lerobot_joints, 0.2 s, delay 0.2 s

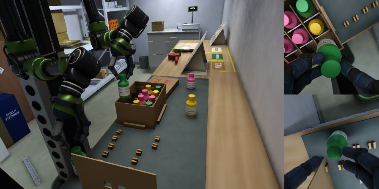R joints 12 -9 110 -50 -96 -100, 379 -393 149, -3 -16 -99, 16 97 -17, 31, tips 0 -24 146, 12 24 147, -12 24 146. L joints -30 12 104 51 -110 105, 406 -79 242, -7 -10 -99, -58 -81 12, 20, tips 0 18 145, 12 -18 147, -12 -18 147. Torso joints 812. Base. Camera 734 -699 496, -33 83 -45, 94 33 -7
{"right_j1.pos": 11.8, "right_j2.pos": -8.8, "right_j3.pos": 110.1, "right_j4.pos": -49.9, "right_j5.pos": -95.8, "right_j6.pos": -100.3, "right_grip.pos": 25, "right_thumb_x.pos": 0.0, "right_thumb_y.pos": -24.4, "right_thumb_z.pos": 145.6, "right_index_x.pos": 11.5, "right_index_y.pos": 23.5, "right_index_z.pos": 147.0, "right_middle_x.pos": -11.5, "right_middle_y.pos": 23.8, "right_middle_z.pos": 146.4, "left_j1.pos": -30.1, "left_j2.pos": 11.6, "left_j3.pos": 103.6, "left_j4.pos": 50.8, "left_j5.pos": -110.5, "left_j6.pos": 105.3, "left_grip.pos": 16, "left_thumb_x.pos": 0.0, "left_thumb_y.pos": 18.3, "left_thumb_z.pos": 144.7, "left_index_x.pos": 11.5, "left_index_y.pos": -18.5, "left_index_z.pos": 147.2, "left_middle_x.pos": -11.5, "left_middle_y.pos": -18.3, "left_middle_z.pos": 146.5, "t1.pos": 812.4, "forward.pos": 0.0, "left.pos": 0.0, "turn_left.pos": 0.0}

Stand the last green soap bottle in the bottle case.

{"right_j1.pos": 11.6, "right_j2.pos": -9.1, "right_j3.pos": 105.8, "right_j4.pos": -50.2, "right_j5.pos": -93.1, "right_j6.pos": -96.1, "right_grip.pos": 25, "right_thumb_x.pos": 0.0, "right_thumb_y.pos": -24.3, "right_thumb_z.pos": 145.5, "right_index_x.pos": 11.5, "right_index_y.pos": 24.2, "right_index_z.pos": 146.2, "right_middle_x.pos": -11.5, "right_middle_y.pos": 23.7, "right_middle_z.pos": 146.9, "left_j1.pos": -30.5, "left_j2.pos": 9.8, "left_j3.pos": 100.9, "left_j4.pos": 49.3, "left_j5.pos": -107.1, "left_j6.pos": 101.6, "left_grip.pos": 4, "left_thumb_x.pos": 0.0, "left_thumb_y.pos": 3.7, "left_thumb_z.pos": 138.9, "left_index_x.pos": 11.5, "left_index_y.pos": -2.5, "left_index_z.pos": 141.2, "left_middle_x.pos": -11.5, "left_middle_y.pos": -4.3, "left_middle_z.pos": 141.5, "t1.pos": 812.4, "forward.pos": 0.0, "left.pos": 0.0, "turn_left.pos": 0.0}
